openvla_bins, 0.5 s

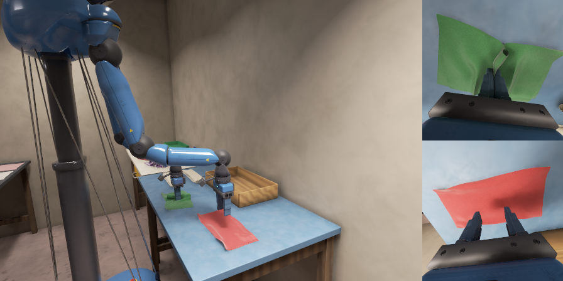R 53 291 996, 5 98 17, -41 -14 90, 51. L -184 316 1307, 4 98 17, -37 -14 92, 6. Base. Camera 541, -4 -98 -17

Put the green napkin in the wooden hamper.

128 128 128 128 128 128 137 127 115 126 128 128 128 13 128 128 128
